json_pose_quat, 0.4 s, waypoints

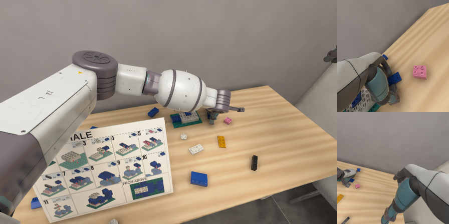R 655 -397 404, 0 0 -100, 100 0 0, 119, tips 21 -14 152, 30 130 154, 6 130 155. L 789 -117 0, 0 0 -100, -100 -8 0, 22, tips 24 -29 133, 25 -88 135, 9 -54 93. Base. Head 11 46. Camera 226 15 594, 68 13 -72, 19 -98 0
{"right": {"position": [0.655, -0.397, 0.404], "rotation": [0.000, 0.707, 0.707, 0.000], "gripper": 0.119, "thumb": [0.021, -0.014, 0.152], "index": [0.030, 0.130, 0.154], "middle": [0.006, 0.130, 0.155]}, "left": {"position": [0.789, -0.117, 0.000], "rotation": [0.001, -0.736, 0.677, -0.001], "gripper": 0.022, "thumb": [0.024, -0.029, 0.133], "index": [0.025, -0.088, 0.135], "middle": [0.009, -0.054, 0.093]}, "base": [0.000, 0.000, 0.000], "head": [0.189, 0.807]}

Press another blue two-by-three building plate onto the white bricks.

{"left": {"gripper": 0.015, "thumb": [0.024, -0.034, 0.133], "index": [0.026, -0.083, 0.135], "middle": [0.009, -0.054, 0.092]}, "head": [0.186, 0.808]}
